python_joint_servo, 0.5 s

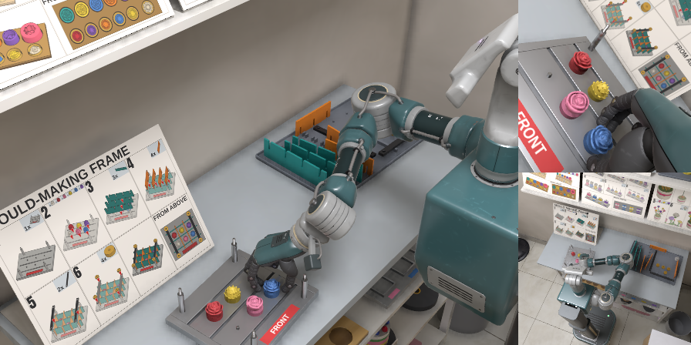R joints 82 9 -101 120 39 -81 88, 376 166 35, 1 0 -100, 86 51 1, 39, tips 15 20 124, 24 74 125, 6 73 125, -10 41 66, -21 39 59. Torso joints 673. Base. Camera -220 868 1034, 53 -59 -61, -75 -66 -1
arm.servo_j([1.430, 0.156, -1.767, 2.099, 0.682, -1.408, 1.530])
arm.gripper.move(0.039)
arm.move_thumb(0.015, 0.020, 0.124)
arm.move_index(0.024, 0.074, 0.125)
arm.move_middle(0.006, 0.073, 0.125)
arm.move_ring(-0.010, 0.041, 0.066)
arm.move_little(-0.021, 0.039, 0.059)
torso.move(0.673)
base.move(0.000, 0.000, 0.000)

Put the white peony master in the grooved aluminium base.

arm.servo_j([1.478, 0.160, -1.696, 2.125, 0.765, -1.447, 1.506])
